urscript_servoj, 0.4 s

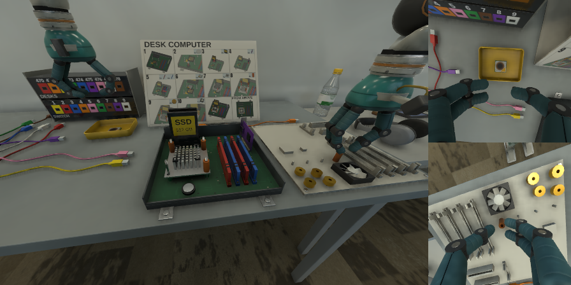R joints 84 85 -90 111 90 -65 -30, 420 -350 53, 1 0 -100, 26 97 0, 16, tips 0 -17 146, 12 17 147, -12 16 147. L joints 91 46 -70 52 -94 84 -61, 647 263 125, 9 1 -100, 6 -100 -1, 33, tips 0 26 130, 12 -24 131, -12 -25 131. Torso joints 466. Base. Head -8 33. Camera 196 -13 234, 83 -12 -54, -14 -99 0
servoj([1.4723, 1.4850, -1.5655, 1.9386, 1.5631, -1.1387, -0.5300]) # right
rq_move(222) # right
set_thumb([0.000, -0.017, 0.146]) # right
set_index([0.012, 0.017, 0.147]) # right
set_middle([-0.012, 0.016, 0.147]) # right
servoj([1.5946, 0.8074, -1.2229, 0.9084, -1.6406, 1.4723, -1.0733]) # left
rq_move(187) # left
set_thumb([0.000, 0.026, 0.130]) # left
set_index([0.012, -0.024, 0.131]) # left
set_middle([-0.012, -0.025, 0.131]) # left
set_torso([0.466])
set_base([0.000, 0.000, 0.0000])
set_head([-0.1412, 0.5749])

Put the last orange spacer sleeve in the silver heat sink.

servoj([1.4465, 1.4668, -1.5723, 1.9246, 1.5405, -1.1136, -0.5254]) # right
rq_move(223) # right
set_index([0.012, 0.016, 0.147]) # right
servoj([1.5943, 0.8065, -1.2229, 0.9068, -1.6405, 1.4723, -1.0742]) # left
rq_move(188) # left
set_middle([-0.012, -0.024, 0.131]) # left
